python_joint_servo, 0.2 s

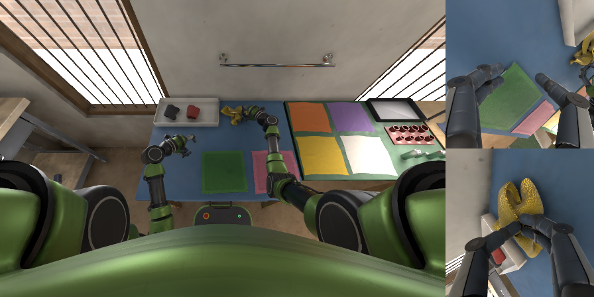R joints 4 17 69 87 -40 90, 736 -132 816, 57 42 -71, -57 -41 -71, 0, tips 0 -7 141, 12 8 144, -12 9 144. L joints 12 -18 127 53 -66 125, 461 169 877, 36 -30 -88, 68 -57 47, 47, tips 0 32 145, 12 -32 146, -12 -31 146. Torso joints 589. Base. Head 0 63. Camera 96 0 1575, 45 0 -89, 0 -100 0
right.servo_j([0.068, 0.304, 1.199, 1.517, -0.693, 1.573])
right.gripper.move(0.000)
right.move_thumb(0.000, -0.007, 0.141)
right.move_index(0.012, 0.008, 0.144)
right.move_middle(-0.012, 0.009, 0.144)
left.servo_j([0.216, -0.308, 2.220, 0.933, -1.151, 2.184])
left.gripper.move(0.047)
left.move_thumb(0.000, 0.032, 0.145)
left.move_index(0.012, -0.032, 0.146)
left.move_middle(-0.012, -0.031, 0.146)
torso.move(0.589)
base.move(0.000, 0.000, 0.000)
head.move(0.001, 1.101)

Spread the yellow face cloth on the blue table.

right.servo_j([0.066, 0.306, 1.200, 1.514, -0.691, 1.576])
right.move_thumb(0.000, -0.003, 0.140)
right.move_index(0.012, 0.004, 0.143)
right.move_middle(-0.012, 0.005, 0.143)
left.move_thumb(0.000, 0.033, 0.145)
head.move(0.003, 1.100)
